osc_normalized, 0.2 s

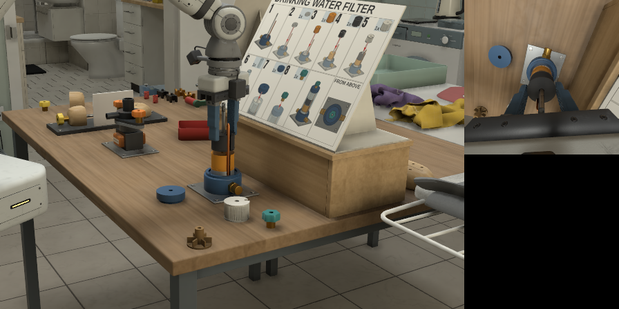R 421 437 131, 0 -1 -100, 12 99 -1, 48. Base. Camera 1132 -684 496, -50 81 -30, 85 53 1

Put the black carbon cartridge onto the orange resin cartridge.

[0.000, 0.000, -0.035, 0.000, 0.000, 0.000, 0.33, 0.000, 0.000, 0.000]
